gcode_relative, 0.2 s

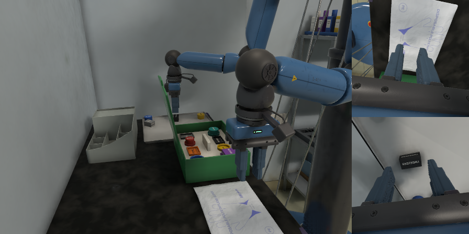R 429 -365 66, 1 0 -100, 21 98 0, 59. L 367 282 122, 0 0 -100, 100 -2 0, 26. Base. Camera 581 717 432, -13 -93 -35, -99 16 -5

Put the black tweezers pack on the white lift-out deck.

T1 G91 G1 X0.1 Y0.5 Z-14.1 A-0.2 B0.0 C0.0 S58.9
